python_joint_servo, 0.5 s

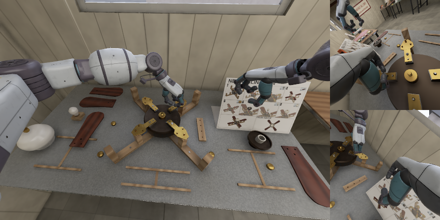R joints 127 73 -96 124 79 -55 23, 645 -264 274, 1 0 -100, 85 52 1, 22, tips 24 28 133, 25 87 135, 9 54 92. L joints 108 41 -91 95 118 -60 -62, 685 41 137, -2 -7 -100, 25 97 -7, 0, tips 24 -43 133, 27 -71 136, 9 -54 88. Torso joints 429. Base. Camera 217 13 620, 66 11 -75, 16 -99 0
right.servo_j([2.210, 1.278, -1.683, 2.157, 1.379, -0.958, 0.407])
right.gripper.move(0.022)
right.move_thumb(0.024, 0.028, 0.133)
right.move_index(0.025, 0.087, 0.135)
right.move_middle(0.009, 0.054, 0.092)
left.servo_j([1.889, 0.713, -1.583, 1.651, 2.057, -1.044, -1.082])
left.gripper.move(0.000)
left.move_thumb(0.024, -0.043, 0.133)
left.move_index(0.027, -0.071, 0.136)
left.move_middle(0.009, -0.054, 0.088)
torso.move(0.429)
base.move(0.000, 0.000, 0.000)

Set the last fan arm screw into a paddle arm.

right.move_middle(0.009, 0.054, 0.093)
left.servo_j([1.867, 0.709, -1.584, 1.642, 2.044, -1.034, -1.093])
left.move_thumb(0.024, -0.044, 0.133)
left.move_index(0.027, -0.069, 0.135)
